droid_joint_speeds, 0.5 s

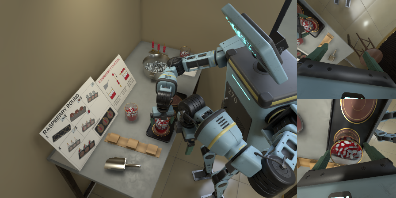R joints 75 27 -72 99 -113 99 161, 447 -107 934, 0 0 -100, -100 8 0, 102. L joints 124 39 -92 102 109 -97 63, 439 177 1188, 0 0 -100, 1 100 0, 110. Torso joints 500. Base. Camera 688 632 1970, -14 -66 -74, -98 20 1

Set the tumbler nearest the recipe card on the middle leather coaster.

[0.03, 0.00, 0.02, 0.02, 0.03, 0.04, 0.01, 0.07, 0.00, 0.00, 0.00, 0.00, 0.00, 0.00, 0.00, 0.00, 0.000, 0.000, 0.000, 0.000]
